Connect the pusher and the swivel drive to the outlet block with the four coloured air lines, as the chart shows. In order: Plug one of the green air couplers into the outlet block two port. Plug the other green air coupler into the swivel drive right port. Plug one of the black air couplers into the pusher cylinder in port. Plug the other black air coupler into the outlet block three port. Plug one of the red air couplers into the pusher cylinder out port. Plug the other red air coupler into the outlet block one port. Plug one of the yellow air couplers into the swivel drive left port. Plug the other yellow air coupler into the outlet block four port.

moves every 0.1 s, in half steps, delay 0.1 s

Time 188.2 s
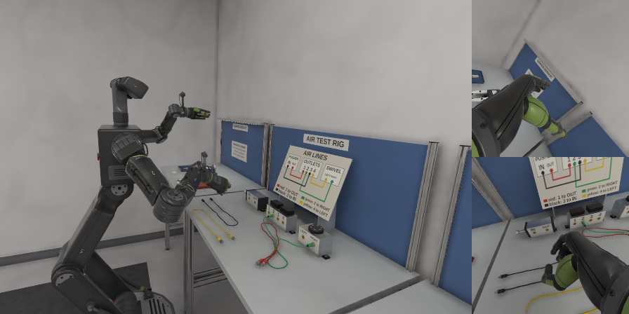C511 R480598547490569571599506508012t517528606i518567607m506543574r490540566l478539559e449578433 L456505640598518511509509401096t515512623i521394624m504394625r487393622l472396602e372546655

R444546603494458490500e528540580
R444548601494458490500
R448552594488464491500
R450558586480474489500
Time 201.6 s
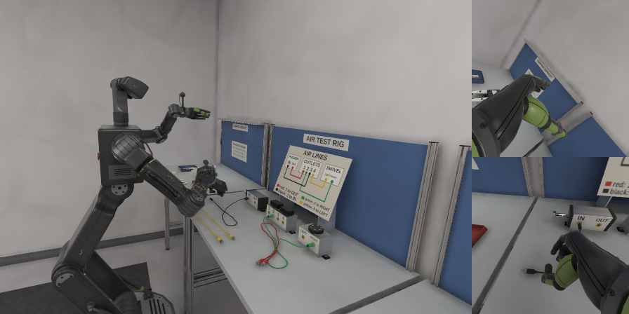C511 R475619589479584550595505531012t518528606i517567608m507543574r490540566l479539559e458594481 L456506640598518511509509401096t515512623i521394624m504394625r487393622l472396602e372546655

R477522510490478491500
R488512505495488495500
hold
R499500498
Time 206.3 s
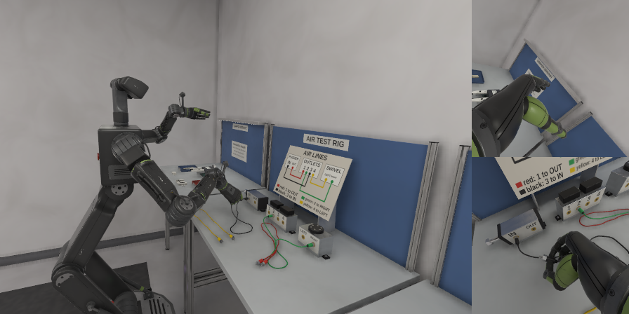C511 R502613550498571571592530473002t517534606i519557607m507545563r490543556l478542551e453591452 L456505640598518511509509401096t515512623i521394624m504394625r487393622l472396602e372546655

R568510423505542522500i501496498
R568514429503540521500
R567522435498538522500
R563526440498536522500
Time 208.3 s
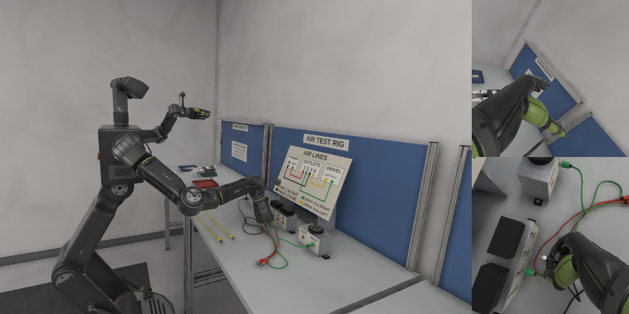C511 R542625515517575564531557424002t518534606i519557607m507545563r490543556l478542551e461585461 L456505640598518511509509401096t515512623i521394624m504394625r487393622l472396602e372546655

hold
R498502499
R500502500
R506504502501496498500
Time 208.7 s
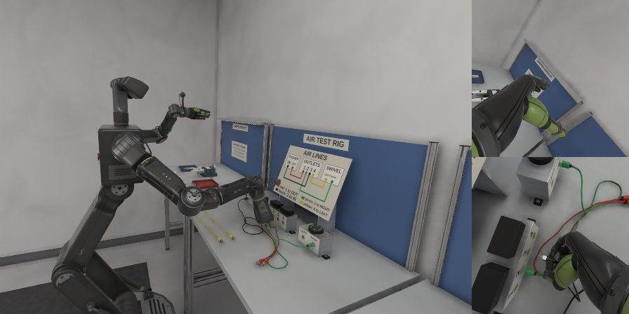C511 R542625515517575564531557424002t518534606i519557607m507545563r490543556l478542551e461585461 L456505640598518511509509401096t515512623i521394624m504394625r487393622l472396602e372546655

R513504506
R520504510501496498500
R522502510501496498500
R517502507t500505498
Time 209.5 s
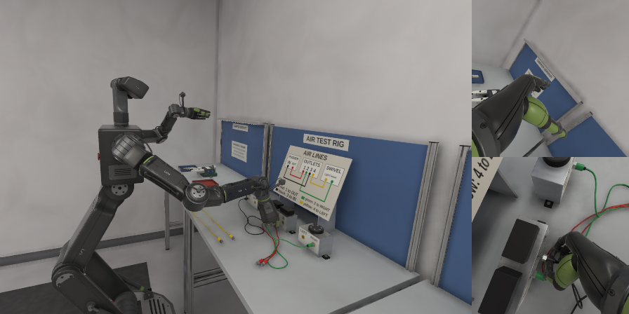C511 R548626518516575565534557426002t517534606i519557607m507545563r490543556l478542551e464582467 L456505640598518511509509401096t515512623i521394624m504394625r487393622l472396602e372546655

Rt501506497i501494497
Rt501507497i501493497
Rt501508496i501492496
Rt502512495i502488494m500500501r500500501
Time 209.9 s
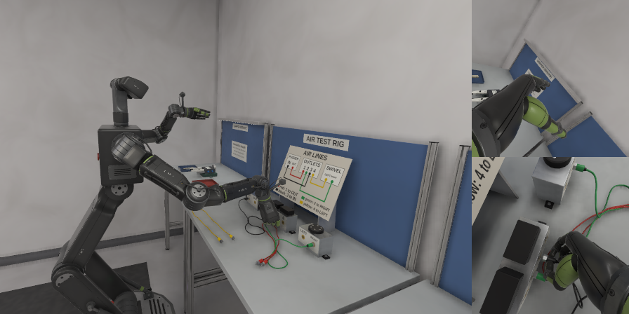C511 R548626518516575565534557426002t517534606i519557608m507545563r490543556l478542551e465582468 L456505640598518511509509401096t515512623i521394624m504394625r487393622l472396602e372546655

R501498502t503518490i504483489l500500501
R505498505t503519490
R508498510t503519489i504482488r500501500
R509496513m500500499
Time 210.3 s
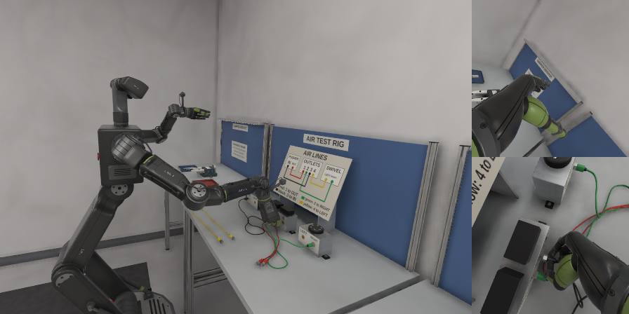C511 R549626519516575565534557425001t517535606i518557608m507545564r490543557l478542551e465582468 L456505640598518511509509401096t515512623i521394624m504394625r487393622l472396602e372546655

R511496511t504518490l500500499
R513494512r500500499
R511492511
hold
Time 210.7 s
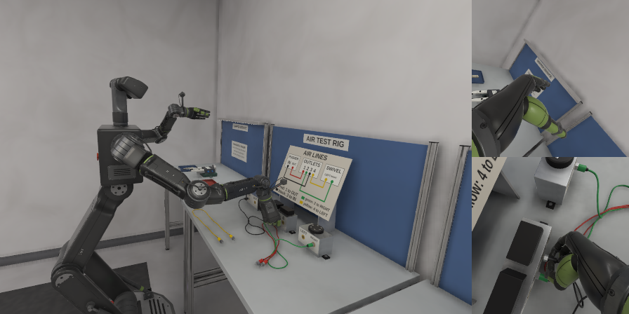C511 R550626519516575564533557425000t515536605i518557608m507545563r490543556l478542551e466581470 L456505639598518510509510401096t515512623i521394624m504394625r487393622l472396602e372546655

R505498512
R505500512
R506500508
R507498506
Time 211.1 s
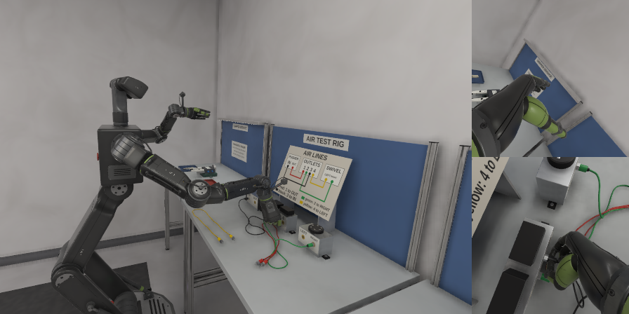C511 R550626520516575564533557425000t516536605i518557608m507545563r490543556l478542551e466581471 L456505639598518510509510401096t515512623i521394624m504394625r487393622l472396602e372546655

R501500502e503492495
R498500499
R497500497
hold
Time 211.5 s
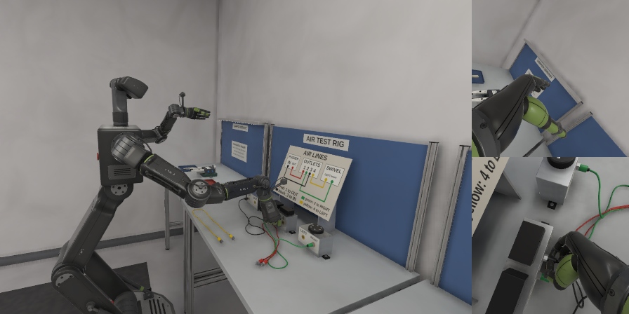C511 R550626520516575564534557425000t516536606i518557608m507545563r490543556l478542551e466580470 L456505640598518511509509401096t515512623i521394624m504394625r487393622l472396602e372546655

R496500499
hold
Rt503517491
Rt503513494i503486492
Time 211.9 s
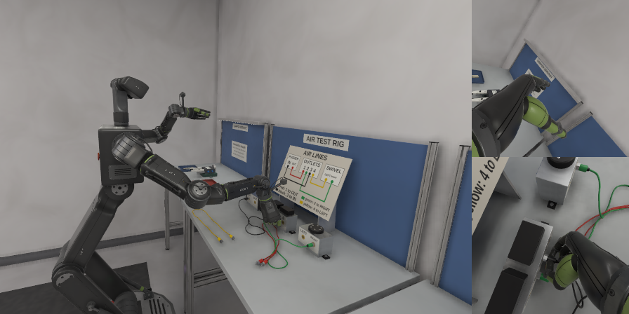C511 R550626520516575565534557426000t517536606i519557608m507545563r490543556l478542551e466581469 L456505640598518511509509401096t515512623i521394624m504394625r487393622l472396602e372546655

Rt502508497i502490495m500501499r499501499
Ri502491495m500500499
R497500497
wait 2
Rt501505498i501494497
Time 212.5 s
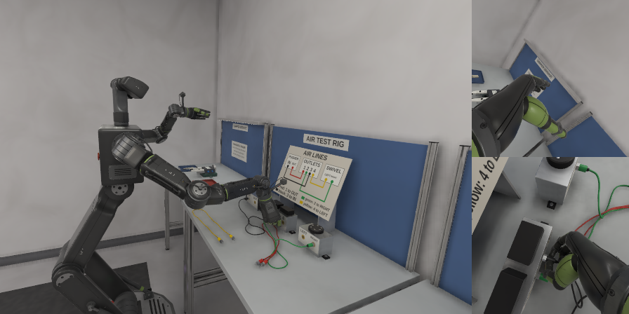C511 R550626519516575565534557426002t518534607i519557608m507545562r489544555l478542550e465581469 L456505640598518511509509401096t515512623i521394624m504394625r487393622l472396602e372546655

Rt500501500i500499500
Rt500498500i500502500
Rt500496500i500504500
Rt500493500i499509499m500500502r500499501l500499501
Rt500492500m500499506r500498503l501497503
Rt499497500m500500507r501497507l501499504
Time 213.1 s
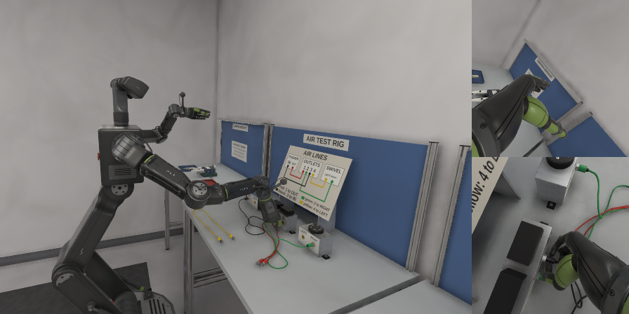C511 R550626519516575565534557426010t518529607i519563608m507545563r489543556l477541551e465581468 L456505640598518511509509401096t515512623i521394624m504394625r487393622l472396602e372546655

R498500499i499501500m500500506r500499504l502498504
R497496497m499500506r501497504l501500505
R494484492t500501499m499499505r500498503
R488468482m500499504r500498503
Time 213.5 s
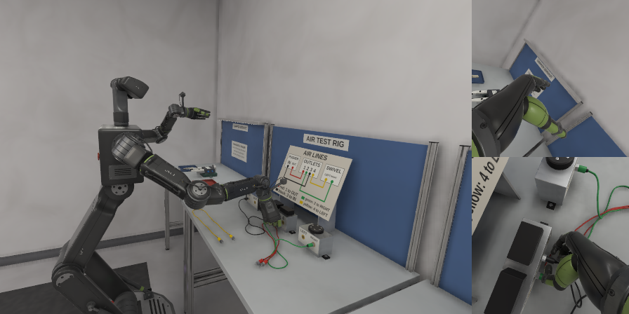C511 R550625519516575565534557426013t517527607i518566608m506544571r490540562l479539556e465581468 L456505640598518511509509401096t515512623i521394624m504394625r487393622l472396602e372546655

R479446472499496496500m500500502r500500502l500500502
R462430465499492489500m500500501
R438424467499486479500r500501501
R421424471499480473500r500501501
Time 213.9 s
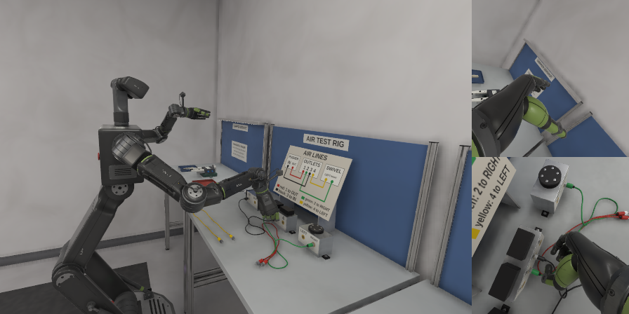C511 R544612512518574565540554426012t517528606i517566608m506544574r490539564l479539559e463580458 L456505640598518510509509401096t515512623i521394624m504394625r487393622l472396602e372546655

R413422471498478470500r500501501e452480394
R411418470496476468500r500501501
R409418470497476466500
R411420468496476468500
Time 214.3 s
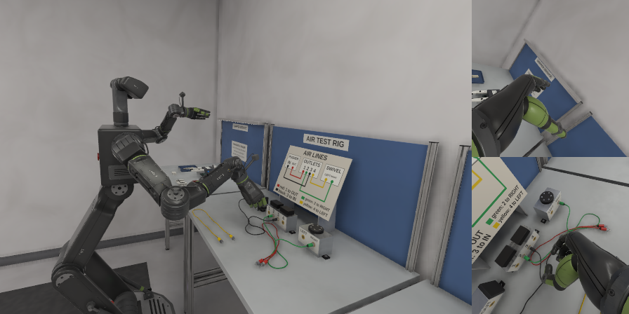C511 R526595505525571566563540433012t517528606i517566608m506544574r490540565l479539559e453576436 L456505640598518510509509401096t515512623i521394624m504394625r487393622l472396602e372546655

R416426472498478470500
R428434477498480475500
R448452484499486481500
R469472492499490489500
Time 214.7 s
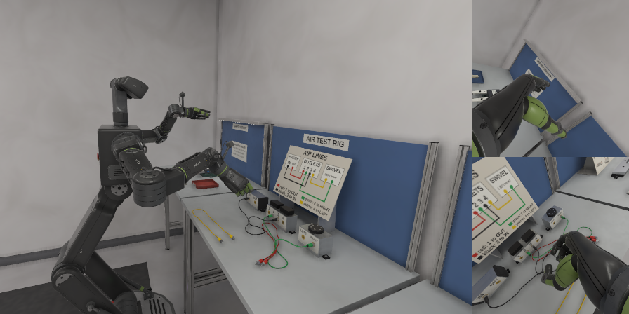C511 R510580499530566568578523442012t517528606i517566608m506544574r490540566l479539559e440558416 L456505639598518510509510401096t515512623i521394624m504394625r487393622l472396602e372546655

R484488498
hold
hold
R498502499
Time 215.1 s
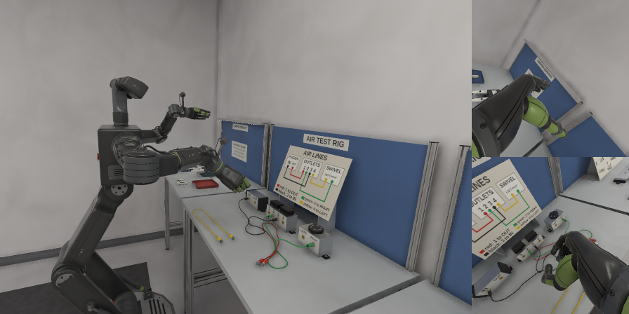C511 R507578498530566569581521445012t517528606i517566608m506544574r490540566l479539559e436542412 L456505640598518511509509401096t515512623i521394624m504394625r487393622l472396602e372546655

hold
hold
hold
B500497500
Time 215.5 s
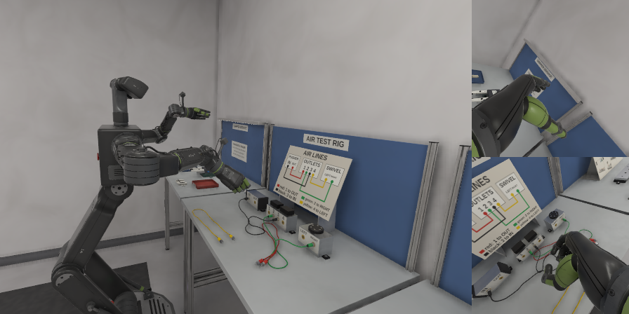C511 R507578498530566569581521445012t517528606i517566608m506544574r490540566l479539559e436542412 L456505640598518511509509401096t515512623i521394624m504394625r487393622l472396602e372546655

B500491500
B500485500
B500479500
B500474500
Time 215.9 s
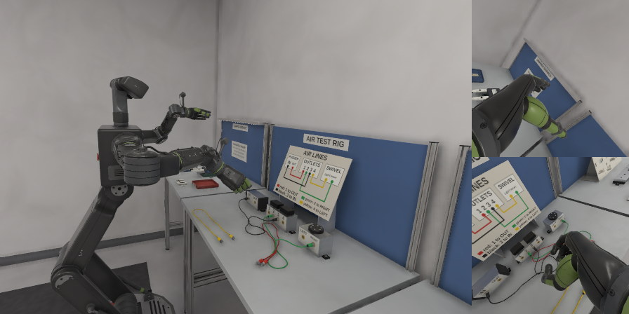C511 R509578495530566569581521445012t517528606i517566608m506544574r490540566l479539559e438542409 L458506637598518510509509401096t515512623i521394624m504394625r487393622l472396602e373546652

B500469499
B500464499
B500458499
B500454500
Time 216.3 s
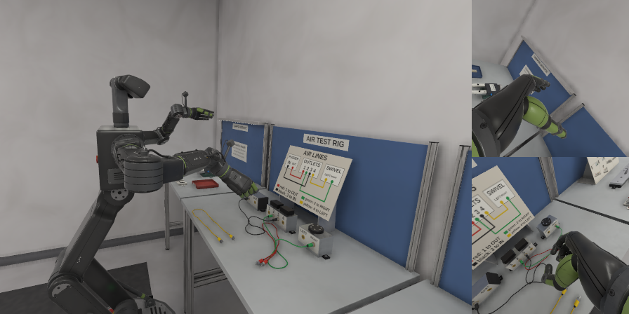C511 R515578482530566569580521444012t517528606i517566608m506544574r490540566l479539559e443542397 L464505623598518510509509401096t515512623i521394624m504394625r487393622l472396602e379546641

B500450500
B500446499
B500443499
B500441499
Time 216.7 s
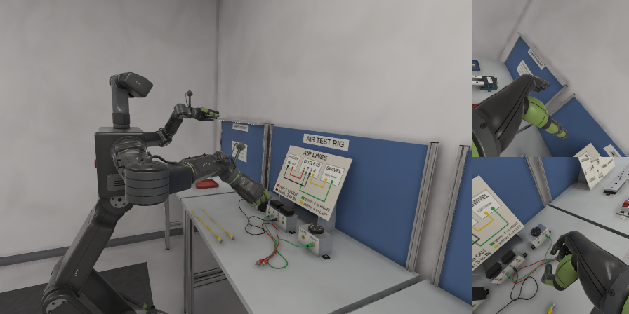C511 R525578462531566569580521444012t517528606i517566608m506544574r490540566l479539559e452542378 L474505603598518510509509401096t515512623i521394624m504394625r487393622l472396602e388546622

B500438499
B500436499
B501435499
B501434499
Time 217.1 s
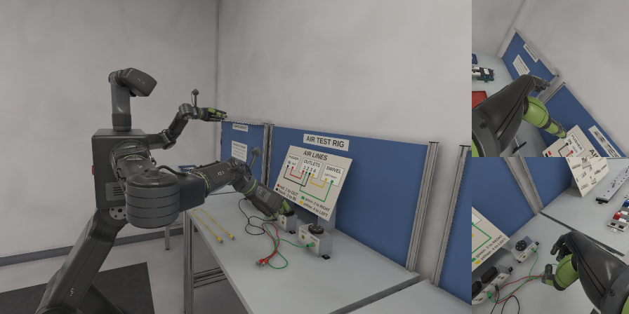C511 R536578437531566569580521444012t517528606i517566608m506544574r490540566l479539559e463542354 L486505579598518510508509401096t515512623i521394624m504394625r487393622l472396602e400546598

B500434499
B500434499
B500435499
R496500499 B500437500
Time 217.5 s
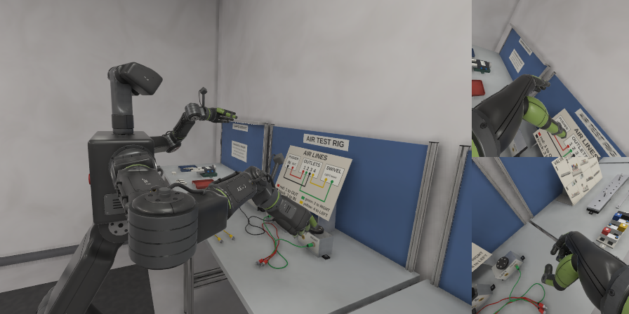C511 R549578411531566569580521444012t517528606i517566608m506544574r490540566l479539559e475542328 L499505552598518510508509401096t515512623i521394624m504394625r487393622l472396602e413546572

B500438500
B500440499
B500444499
B500447499
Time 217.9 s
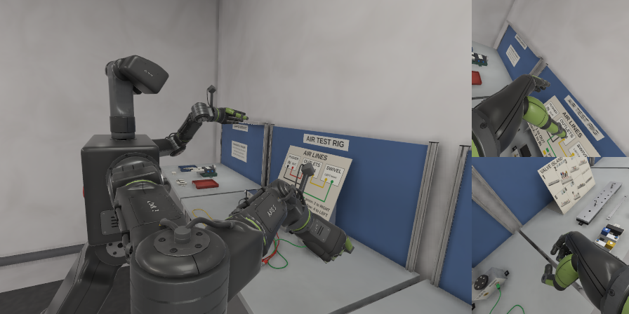C511 R561579384531565569580522444012t517528606i517566608m506544574r490540566l479539559e487542304 L512505526598518509508510401096t515512623i521394624m504394625r487393622l472396602e425547548

B500450499
B500455500
R498494532499500498500 B500460500
R505502526 B500465499
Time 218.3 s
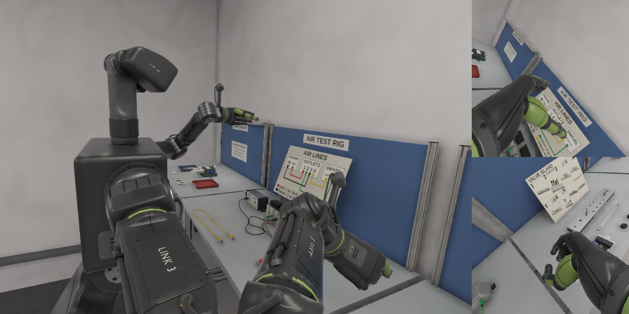C511 R568578366531565569580521444012t517528606i517566608m506544574r490540566l479539559e497547284 L519505510598518510508510401096t515512623i521394624m504394625r487393622l472396602e429548530

Re497478495 B500469499
R509504513500500500500 B500474500
R505500514 B500479500
B500485500
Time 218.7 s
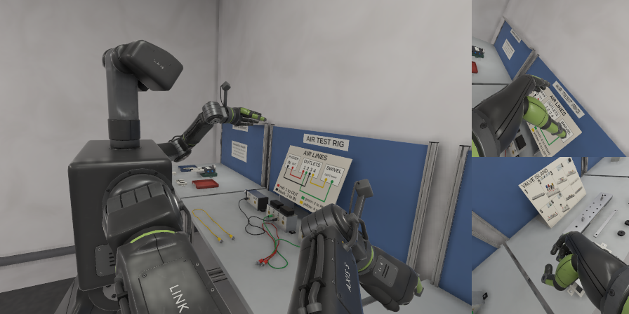C511 R575578355531565569580521444012t517528606i517566608m506544574r490540566l479539559e504551273 L526505497598518509508510401096t515512623i521394624m504394625r487393622l472396602e435547517

R499498518500500500500 B500492500
hold
hold
hold
